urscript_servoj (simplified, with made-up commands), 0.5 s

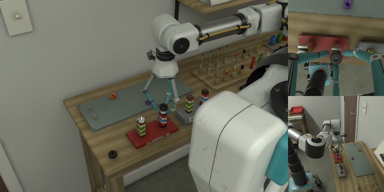R joints 77 60 -91 130 77 -85 -165, 452 -225 96, 0 0 -100, -56 -83 0, 37, tips 0 -25 199, 21 12 200, -21 12 199. Torso joints 419. Camera -102 308 748, 61 -49 -62, -63 -78 -1
servoj([1.3464, 1.0432, -1.5824, 2.2609, 1.3372, -1.4899, -2.8862])
rq_move(202)
set_thumb([0.000, -0.025, 0.199])
set_index([0.021, 0.012, 0.200])
set_middle([-0.021, 0.012, 0.199])
set_torso([0.419])

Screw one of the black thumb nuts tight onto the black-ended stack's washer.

servoj([1.3454, 1.0448, -1.5825, 2.2639, 1.3359, -1.4895, -2.8832])
rq_move(219)
set_thumb([0.000, -0.019, 0.200])
set_index([0.016, 0.009, 0.200])
set_middle([-0.015, 0.009, 0.199])
